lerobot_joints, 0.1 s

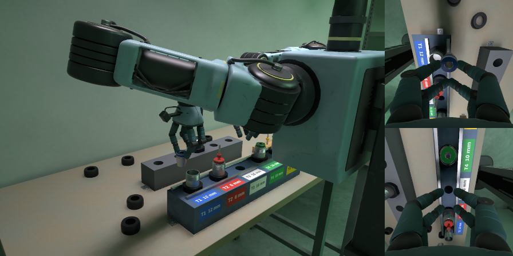R joints 100 39 -95 129 97 -86 -91, 332 -84 196, 0 0 -100, -100 0 0, 16, tips 18 -16 131, 19 16 131, -19 17 131, -19 -16 131. L joints 111 49 -110 128 -82 79 76, 366 144 185, 1 1 -100, 100 0 1, 24, tips 19 20 129, 19 -20 130, -19 -4 126, -19 5 126. Torso joints 707. Base. Camera -194 631 490, 71 -64 -31, -66 -75 2
{"right_j1.pos": 99.7, "right_j2.pos": 39.3, "right_j3.pos": -94.5, "right_j4.pos": 128.9, "right_j5.pos": 96.9, "right_j6.pos": -86.4, "right_j7.pos": -91.1, "right_grip.pos": 15, "right_thumb_x.pos": 18.4, "right_thumb_y.pos": -16.2, "right_thumb_z.pos": 131.0, "right_index_x.pos": 18.6, "right_index_y.pos": 16.2, "right_index_z.pos": 131.0, "right_middle_x.pos": -18.6, "right_middle_y.pos": 16.6, "right_middle_z.pos": 130.9, "right_ring_x.pos": -18.6, "right_ring_y.pos": -16.1, "right_ring_z.pos": 130.6, "left_j1.pos": 111.4, "left_j2.pos": 49.0, "left_j3.pos": -109.7, "left_j4.pos": 127.9, "left_j5.pos": -81.6, "left_j6.pos": 79.2, "left_j7.pos": 75.6, "left_grip.pos": 21, "left_thumb_x.pos": 19.1, "left_thumb_y.pos": 19.9, "left_thumb_z.pos": 129.2, "left_index_x.pos": 18.6, "left_index_y.pos": -20.0, "left_index_z.pos": 130.4, "left_middle_x.pos": -18.6, "left_middle_y.pos": -4.5, "left_middle_z.pos": 125.7, "left_ring_x.pos": -18.6, "left_ring_y.pos": 4.9, "left_ring_z.pos": 125.7, "t1.pos": 707.4, "forward.pos": 0.0, "left.pos": 0.0, "turn_left.pos": 0.0}

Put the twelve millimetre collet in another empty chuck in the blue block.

{"right_j1.pos": 99.6, "right_j2.pos": 39.3, "right_j3.pos": -94.7, "right_j4.pos": 128.9, "right_j5.pos": 96.7, "right_j6.pos": -86.5, "right_j7.pos": -91.2, "right_grip.pos": 14, "right_thumb_x.pos": 18.4, "right_thumb_y.pos": -15.6, "right_thumb_z.pos": 131.0, "right_index_x.pos": 18.6, "right_index_y.pos": 16.2, "right_index_z.pos": 130.9, "right_middle_x.pos": -18.6, "right_middle_y.pos": 16.1, "right_middle_z.pos": 131.0, "right_ring_x.pos": -18.6, "right_ring_y.pos": -16.1, "right_ring_z.pos": 130.4, "left_j1.pos": 112.2, "left_j2.pos": 48.2, "left_j3.pos": -109.4, "left_j4.pos": 133.3, "left_j5.pos": -80.9, "left_j6.pos": 78.5, "left_j7.pos": 81.6, "left_grip.pos": 8, "left_thumb_x.pos": 18.9, "left_thumb_y.pos": -10.9, "left_thumb_z.pos": 113.3, "left_index_x.pos": 18.6, "left_index_y.pos": 26.0, "left_index_z.pos": 96.5, "left_middle_x.pos": -18.6, "left_middle_y.pos": 25.3, "left_middle_z.pos": 102.4, "left_ring_x.pos": -18.6, "left_ring_y.pos": -25.0, "left_ring_z.pos": 102.3, "t1.pos": 707.4, "forward.pos": 0.0, "left.pos": 0.0, "turn_left.pos": 0.0}
